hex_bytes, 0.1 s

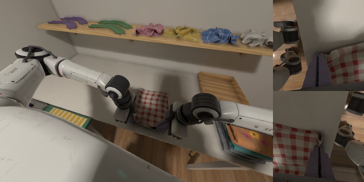R 117 470 160, -29 95 10, -29 1 -96, 3. L -27 472 200, 12 99 -1, 29 -2 96, 3. Base. Head 24 49. Camera 1285, 0 76 65, 100 0 0

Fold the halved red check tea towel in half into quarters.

7F17DA7C97F1833800F687FF8337B78197D77FBFFF800800800800800
